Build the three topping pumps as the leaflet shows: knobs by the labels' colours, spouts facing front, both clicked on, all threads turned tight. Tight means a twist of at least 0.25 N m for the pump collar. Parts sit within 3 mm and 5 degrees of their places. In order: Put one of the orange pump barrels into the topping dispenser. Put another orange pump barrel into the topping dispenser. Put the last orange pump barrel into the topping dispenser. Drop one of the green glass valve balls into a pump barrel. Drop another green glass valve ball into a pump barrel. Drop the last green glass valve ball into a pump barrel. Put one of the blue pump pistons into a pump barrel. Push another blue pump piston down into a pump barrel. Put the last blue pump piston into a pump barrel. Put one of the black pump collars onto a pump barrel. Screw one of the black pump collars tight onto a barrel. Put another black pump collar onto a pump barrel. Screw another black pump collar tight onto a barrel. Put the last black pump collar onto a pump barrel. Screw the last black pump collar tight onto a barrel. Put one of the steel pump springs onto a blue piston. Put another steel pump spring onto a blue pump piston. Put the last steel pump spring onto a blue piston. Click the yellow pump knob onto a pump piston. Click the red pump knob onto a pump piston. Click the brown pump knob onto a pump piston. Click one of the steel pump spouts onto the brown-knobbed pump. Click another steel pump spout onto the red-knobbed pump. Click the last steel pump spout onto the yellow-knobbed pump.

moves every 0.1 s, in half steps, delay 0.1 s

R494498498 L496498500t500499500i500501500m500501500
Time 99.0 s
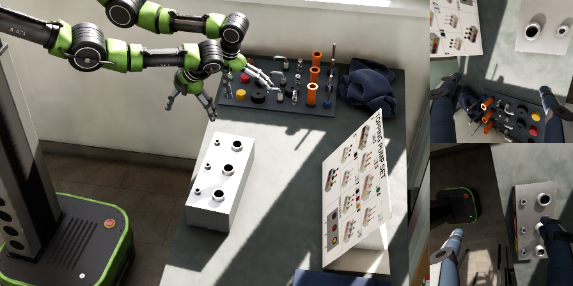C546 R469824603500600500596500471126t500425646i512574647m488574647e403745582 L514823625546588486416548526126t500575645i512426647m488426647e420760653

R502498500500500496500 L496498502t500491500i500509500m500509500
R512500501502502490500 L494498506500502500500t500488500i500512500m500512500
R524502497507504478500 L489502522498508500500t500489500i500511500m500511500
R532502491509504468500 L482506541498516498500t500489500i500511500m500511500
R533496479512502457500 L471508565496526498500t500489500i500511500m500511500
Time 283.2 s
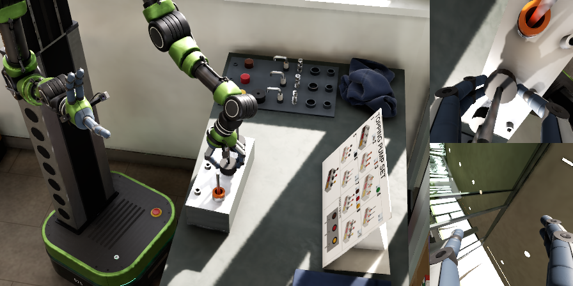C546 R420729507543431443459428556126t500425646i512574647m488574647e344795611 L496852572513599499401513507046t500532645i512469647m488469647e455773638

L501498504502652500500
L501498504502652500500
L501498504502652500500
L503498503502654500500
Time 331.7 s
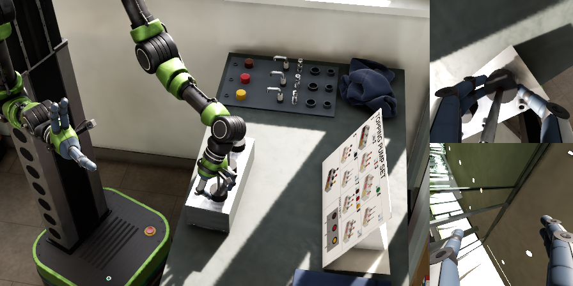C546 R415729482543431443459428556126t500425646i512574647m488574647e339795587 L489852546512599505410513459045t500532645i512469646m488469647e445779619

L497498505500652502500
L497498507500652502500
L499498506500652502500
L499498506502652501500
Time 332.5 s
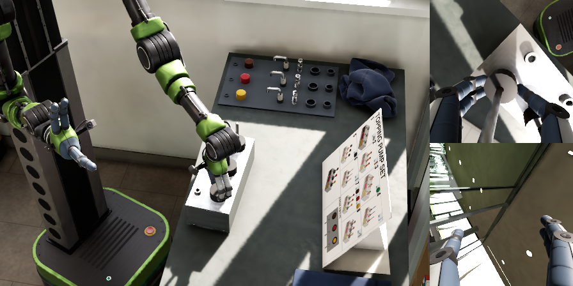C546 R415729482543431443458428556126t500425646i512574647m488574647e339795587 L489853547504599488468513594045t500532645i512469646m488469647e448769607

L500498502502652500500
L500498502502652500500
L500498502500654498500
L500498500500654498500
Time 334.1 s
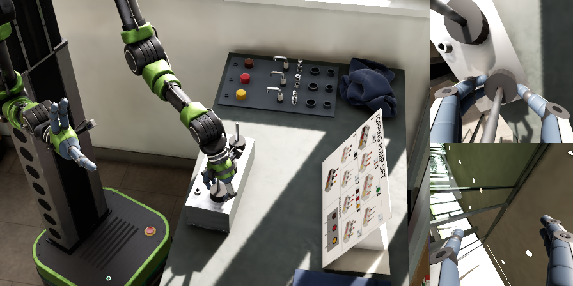C546 R415729482543431443458428556126t500425646i512574647m488574647e339795587 L489853546493599510565512425045t500532645i512469646m488469647e435786626

hold
L499496502t500486497i500510498m500511498
L499494502t500495499i500504499m500504499
Lt500501500i500499500m500499500
L499494502498494500500t500502500i500498500m500498500
L500496502500466500500t500503500i500497500m500497500
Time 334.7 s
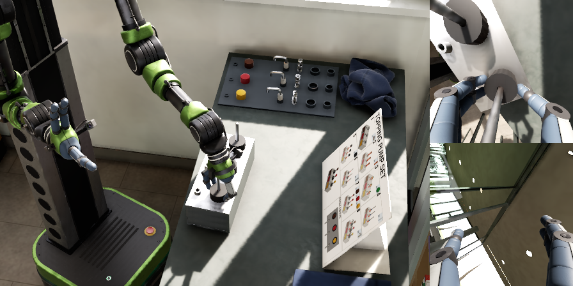C546 R415729482543431443459428556126t500425646i512574647m488574647e339795586 L489853546492599510565512425048t500533645i512468646m488468647e435786626

L501498504500430500500t500504500i500496500m500496500
L499498504500394500500t500504500i500496500m500496500
L499498504500370500500
L501498504500358498500t500501500
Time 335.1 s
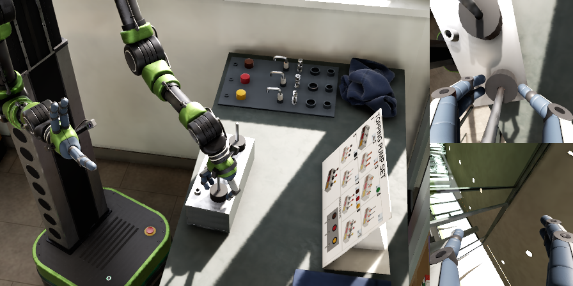C546 R415729482543431443458428556126t500425646i512574647m488574647e339795586 L489852546489599507584513447055t500537645i512464646m488464647e435786625

L503498503500352498500
L501498504500348498500
L499498504501348498500
L499496504501348498500
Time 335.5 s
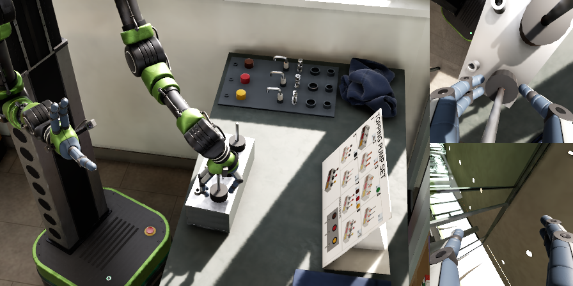C546 R415729482543431443458428556126t500425646i512574647m488574647e339795586 L489853547487599497597514522058t500538645i512463646m488463647e437782619

L499496506502348500500
L499496506502348500500
L497496507502348500500
L497496505502348500500
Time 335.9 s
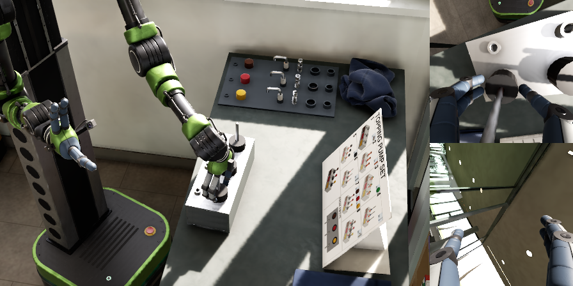C546 R415729482543431443458428556126t500425646i512574647m488574647e339795586 L489852547495599488539513591058t500538645i512463646m488463647e443773609

L497498505502348500500
L497498505502348501500
L495498503502348501500
L497496503500348502500
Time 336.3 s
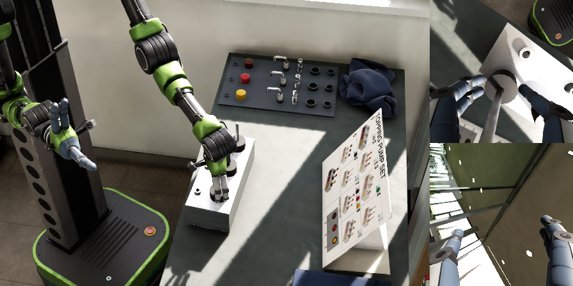C546 R415729482543431443458428556126t500425646i512574647m488574647e339795587 L489853546505599488468513594058t500538645i512463646m488463647e447769607

L497498503500348502500
L496498501500348502500
L496498501500348502500
L496496499499348502500
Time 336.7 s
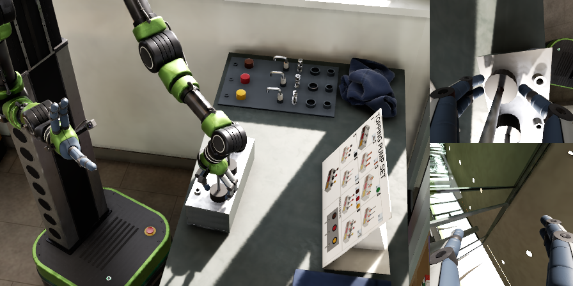C546 R415729482543431443458428556126t500425646i512574647m488574647e339795587 L489853546512599495409513539058t500538645i512463646m488463647e449770610

L496498501499348502500
L498498500499348502500
L498498500499348502500
L500498500498348500500
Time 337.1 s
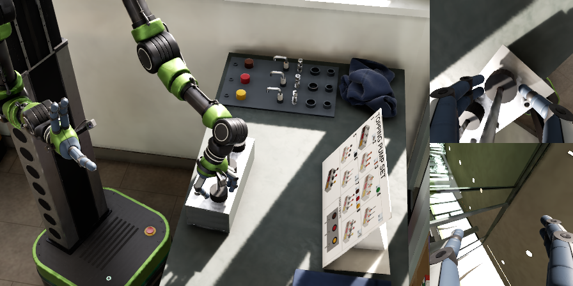C546 R415729482543431443458428556126t500425646i512574647m488574647e339795587 L489852546512599506410513459058t500538645i512463646m488463647e446777617

L500498500498348500500
L500498500498350500500
L500498500498352500500
L500498500498362499500
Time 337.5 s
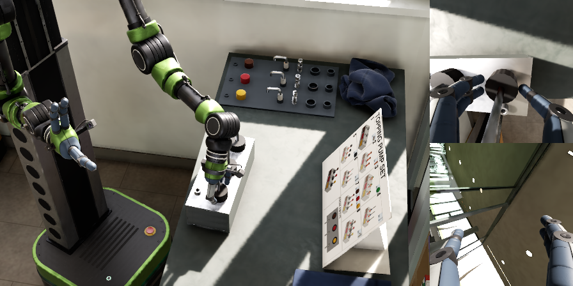C546 R415729482543431443458428556126t500425646i512574647m488574647e339795587 L489852546504599513470514405058t500538645i512463646m488463647e440783624

L500496500498378499500
L500498498496416499500
hold
L500498500498480499500
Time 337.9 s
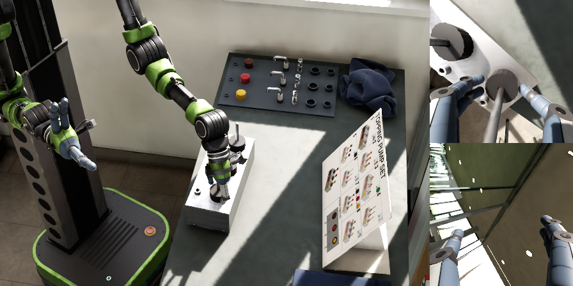C546 R415729482543431443458428556126t500425646i512574647m488574647e339795586 L489852546495599511540512409058t500538645i512463646m488463647e436786627

hold
hold
hold
L499502502t500496500i500504500m500504500
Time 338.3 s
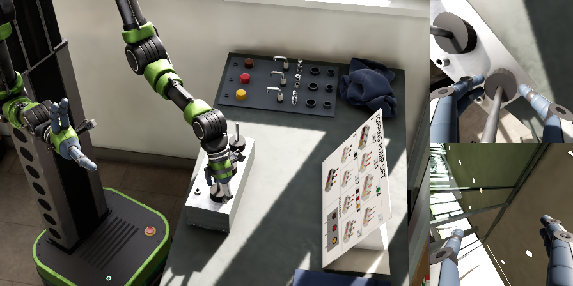C546 R415729482543431443459428556126t500425646i512574647m488574647e339795586 L489852546495599510545512412058t500538645i512463646m488463647e436786627

Lt500495500i500505500m500505500
L499502502t500495500i500505500m500505500
L499500502500506500500t500495500i500505500m500505500
L496500501500536500500t500500501i500499500m500505500
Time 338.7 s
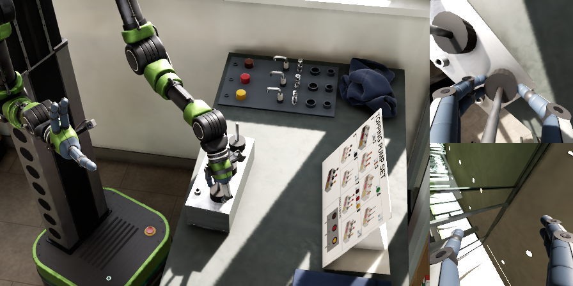C546 R415729482543431443458428556126t500425646i512574647m488574647e339795586 L489853546495599511545512411050t500534645i512467647m488467647e436786627

L496500501500572500500t500496499i500503499m500503499
L496500501500610500500t500489497i500508498m500507498
L497500503500634500500t500482495i500513497m500511497
L497498503500648500500t500482495i500513498m500512497
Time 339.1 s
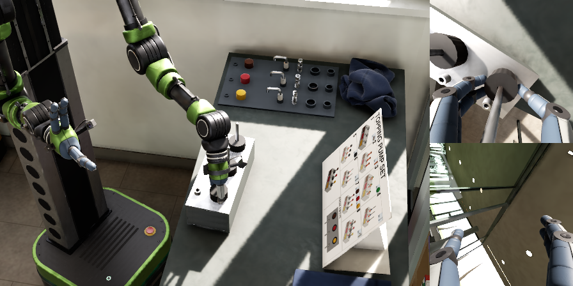C546 R415729482543431443458428556126t500425646i512574647m488574647e339795586 L489853546499599513507513401046t500533645i512468646m488470646e437786626

L497498503498654500500t500482496i500513498m500513498
L497498503499658502500
L497498503499658502500
L497498505499658502500m500513497
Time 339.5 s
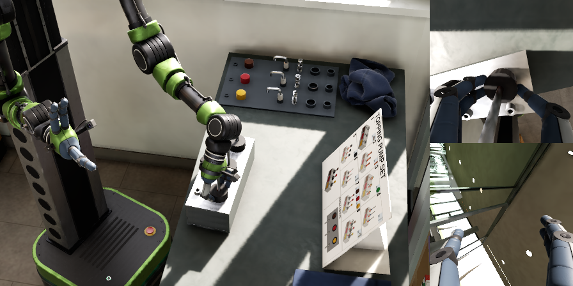C546 R415729482543431443458428556126t500425646i512574647m488574647e339795586 L489853546510599509431514428045t500532645i512468646m488470647e442782622

L497498505500658502500
L499498504500658502500
L499498504502658501500
L499498504502658501500
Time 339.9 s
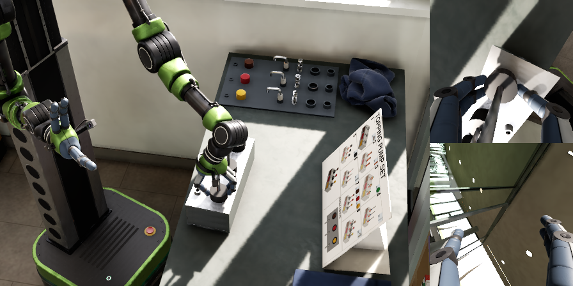C546 R415729482543431443458428556126t500425646i512574647m488574647e339795586 L489853547514599498401514506045t500532645i512468646m488470647e448775614

L499498504502656501500
L499498504502656501500
L499498502504658501500
L499498502504658499500
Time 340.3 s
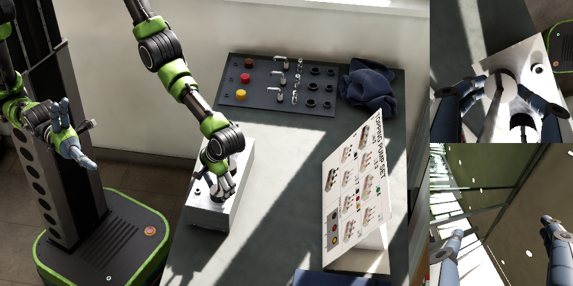C546 R416729482543431443459428556126t500425646i512574647m488574647e339795586 L489853547508599489439514578045t500532645i512468646m488470647e449769608

L499498502504658499500
L499498502501658498500
L499498502501658498500
L499498502501658498500
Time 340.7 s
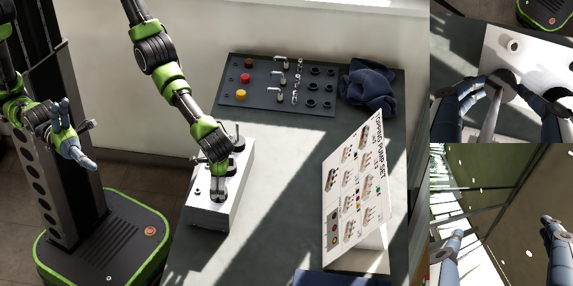C546 R416729482543431443459428556126t500425646i512574647m488574647e339795587 L490853547497599487520514597045t500532645i512469646m488470647e445771607

L498498500501658498500
L498498500501660496500
L498498500499658496500
L498498500499650496500
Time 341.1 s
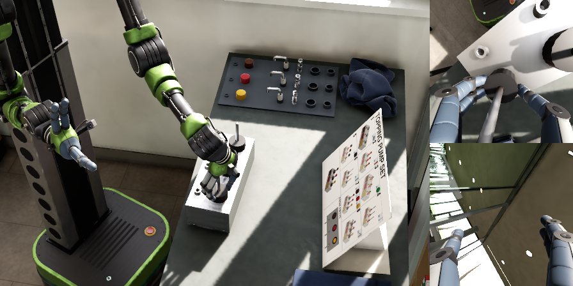C546 R416729482543431443459428556126t500425646i512574647m488574647e339795587 L490853546488599494587514548045t500532645i512469646m488470647e439778614

L498498500499638496500
L498498500499616496500
L499498502497596497500
L498498500498582499500
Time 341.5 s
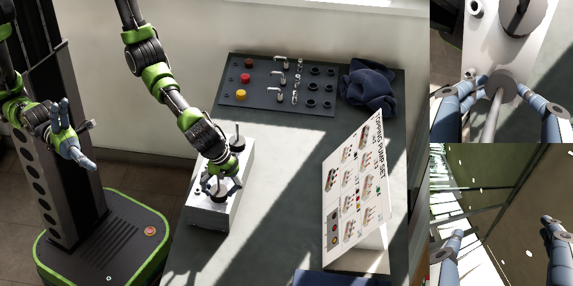C546 R415729482543431443458428556126t500425646i512574647m488574647e339795587 L489853546487599503597513479046t500533645i512469646m488470647e436784621

L498500500498574499500
L498500500498572499500
L498500500498568500500
L501500504500550500500
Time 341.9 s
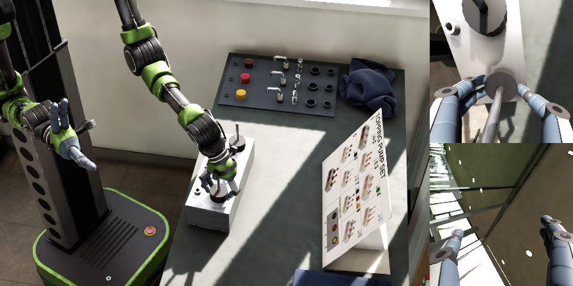C546 R415729482543431442459428556126t500425646i512574647m488574647e339795586 L489853545490599507581512443045t500532645i512468646m488471646e435785624

hold
L504500507i500515497m500511498
hold
L501500506498504500500
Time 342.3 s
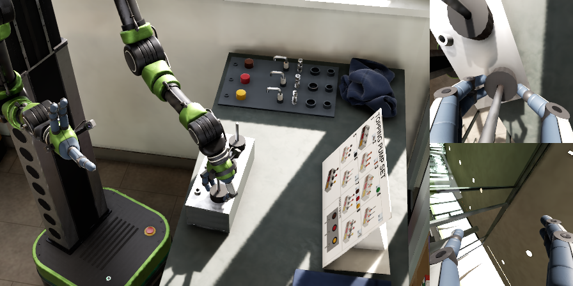C546 R415729482543431443458428556126t500425646i512574647m488574647e339795586 L489853545491599509571513431045t500532645i512468647m488471647e435786625

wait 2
Lt500487497i500511498m500509498
L501498506t500496499i500504499m500503499
Lt500501500i500499500m500499500
L501492506t500502500i500498500m500498500
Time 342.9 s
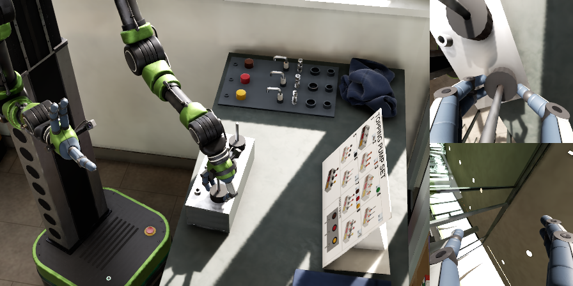C546 R415729482543431443458428556126t500425646i512574647m488574647e339795586 L489853545491599508570512430047t500533645i512467647m488470647e435786626

L501472506500500498500t500503500i500497500m500497500
L502444508500498498500t500503500i500496500m500496500
L509410519497490497500t500506500i500495500m500492500
L517390535497482497500t500504500m500494500
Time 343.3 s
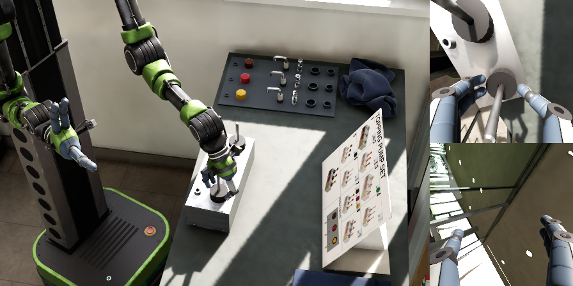C546 R416729482543431443458428556126t500425646i512574647m488574647e339795586 L490850546492599508570512430052t500536645i512465647m488467647e435786626

L529386561495474495500
L541396585495468495500m500499500
L552418607497462495500
L559438620496458493500
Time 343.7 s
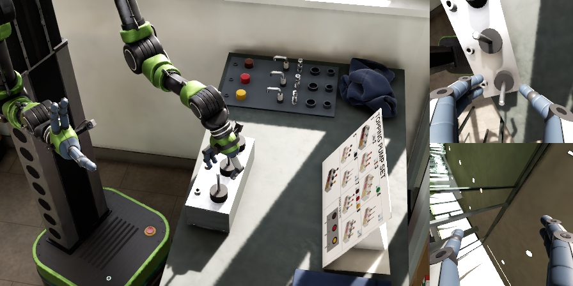C546 R415729482543431443458428556126t500425646i512574647m488574647e339795586 L493833553493600505579508439061t500539645i512461647m488461647e434789631

L563458627498456492500
L566472630498454492500
L566482632498452492500
L567490634499452494500
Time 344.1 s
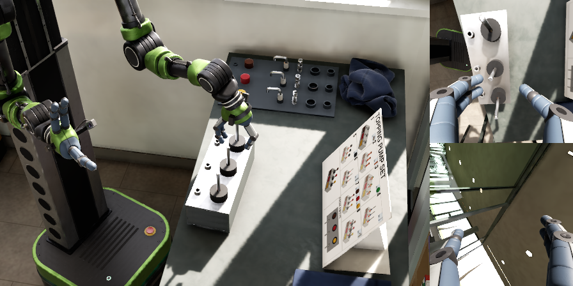C546 R415729482543431443458428556126t500425646i512574647m488574647e339795586 L504824572496600501591504459061t500539645i512461647m488461647e433791640

L567496634499452494500
L567500634501450496500
L567504634501450498500
L567506634501450498500
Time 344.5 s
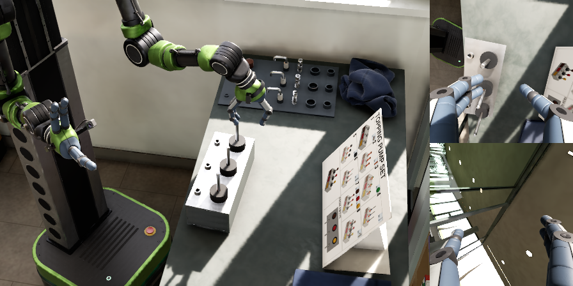C546 R415729482543431443458428556126t500425646i512574647m488574647e339795586 L515824593499600499599501484061t500539645i512461647m488461647e432793647

L569510634502450500500
L567512634502450500500
L569514634502450500500
L567516634502452500500
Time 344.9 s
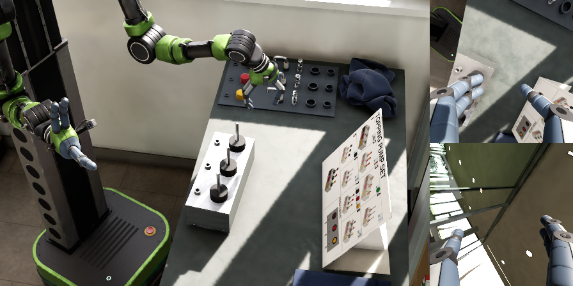C546 R415729482543431443459428556126t500425646i512574647m488574647e339795586 L528825617499600500599501516061t500539645i512461647m488461647e436793651

L566518632501452498500
L566520632501454498500
L566522632500454500500
L566522632500454500500
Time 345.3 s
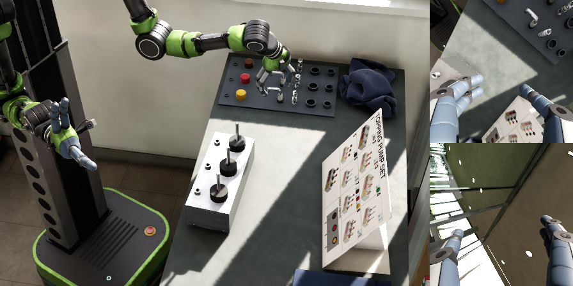C546 R416729482544431443459428556126t500425646i512574647m488574647e339795586 L538828635500600500593500538061t500539645i512461647m488461647e441792654

L566524630502456500500
L566524630502456500500
L566526630502458500500
L563528627501460498500
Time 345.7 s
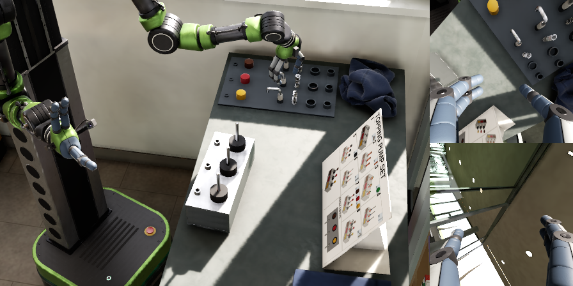C546 R416729482544431443459428556126t500425646i512574647m488574647e339795586 L549832656499600500580501560061t500539645i512461647m488461647e450788658

L552532607501466498500
L537534579501474498500
L519524547
L508512523
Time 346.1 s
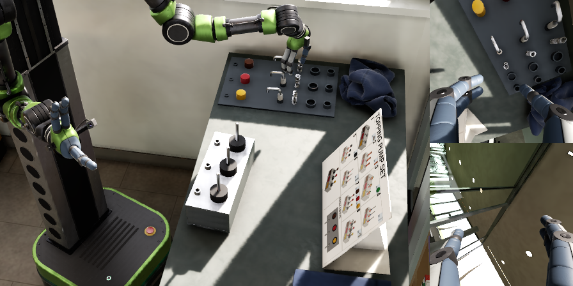C546 R416729482544431443459428556126t500425646i512574647m488574647e339795586 L558838674500600500567501574061t500539645i512461647m488461647e460783662

hold
hold
hold
hold
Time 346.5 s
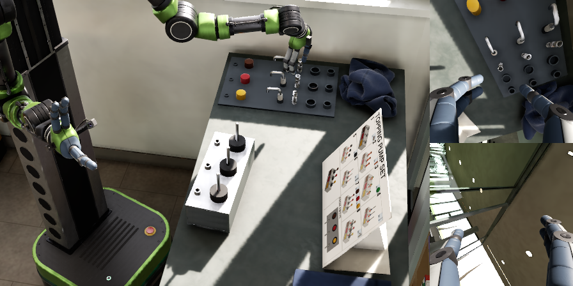C546 R416729482543431443459428556126t500425646i512574647m488574647e339795586 L560839677500600500565500576061t500539645i512461647m488461647e462782663

hold
hold
L497498497
hold
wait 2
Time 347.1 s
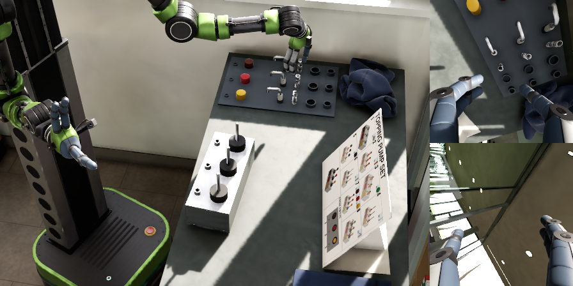C546 R416729482543431443459428556126t500425646i512574647m488574647e339795586 L560839676500600500565500576061t500539645i512461647m488461647e461782663

hold
R496504501 L498502499
R496514501e501516498 L498512499e502514500
R496532499e501534498 L498530499e502532500
R496550499e500550500 L496548501e502548500
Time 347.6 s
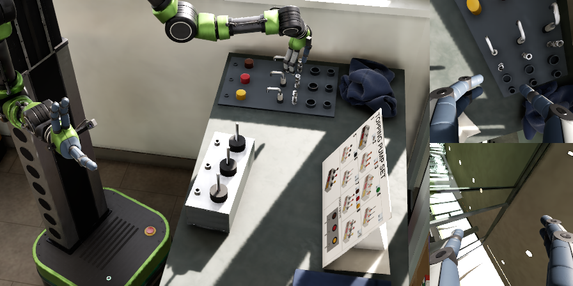C546 R416730482543431443459428556126t500425646i512574647m488574647e339795587 L560840676500600500565500576061t500539645i512461646m488461647e461783663

R498564499e499554502 L498562500e502554500
R498566500e497556503 L498566500e502554500
R498562500e498556500 L498560500e502554500
R496556501e500556500 L496554501e502554500
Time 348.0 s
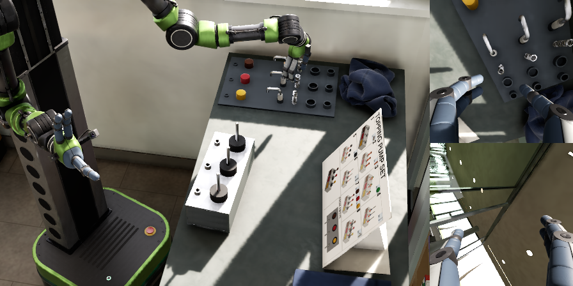C546 R416739482544431443459428556126t500425646i512574647m488574647e339803587 L560849676500600500565500576061t500539645i512461647m488461647e462791663

R496554499e501556498 L496552501e502554500
R496554499e501556498 L496552499e502554500
R496550499e503556497 L498548499e502554500
R496538499e506556492 L498538499e502554500
